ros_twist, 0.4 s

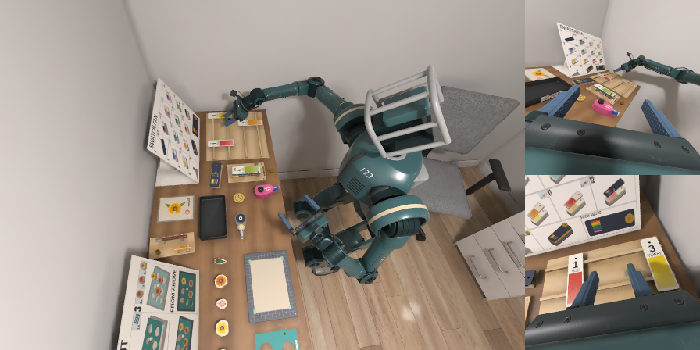R 587 -463 79, 73 0 -69, 1 -100 0, 51. L 360 104 186, 46 -89 -7, -88 -46 9, 110. Base. Camera 585 491 1004, -13 -54 -83, -99 12 7

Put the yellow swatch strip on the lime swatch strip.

right_twist: {linear: {x: 0.038, y: -0.199, z: -0.023}, angular: {x: -0.01, y: -0.07, z: 0.00}}
right_gripper: {position: 0.051}
left_twist: {linear: {x: 0.000, y: 0.000, z: 0.000}, angular: {x: 0.00, y: 0.00, z: 0.00}}
left_gripper: {position: 0.110}
cmd_vel: {linear: {x: 0.000, y: 0.000}, angular: {z: 0.000}}
